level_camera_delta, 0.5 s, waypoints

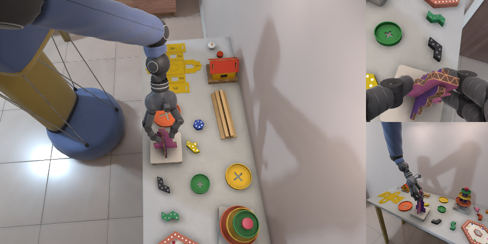R -84 870 351, 2 80 -60, -96 -15 -24, 33, tips 0 -28 177, 15 23 177, -15 30 178. Base. Camera 1038, -2 91 42, 100 2 0

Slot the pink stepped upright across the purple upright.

R500512500500500500485t500504499i500500500m500494499 B500500500
